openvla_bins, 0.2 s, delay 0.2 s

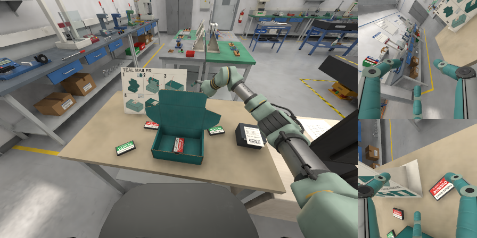R 119 -148 752, -41 18 89, 47 88 4, 125, tips 0 -70 147, 61 35 147, -61 35 147. L -596 91 246, -15 -56 82, 92 23 33, 77, tips 0 47 147, 40 -23 147, -41 -23 147. Base. Head 0 45. Camera 579, 0 -70 -71

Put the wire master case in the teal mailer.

128 133 133 128 128 128 224 128 128 128 128 128 128 128 128 128 128 128 128 128 128 128 140 128 128 128 128 128 128 128 128 128 128 128 128 128 128
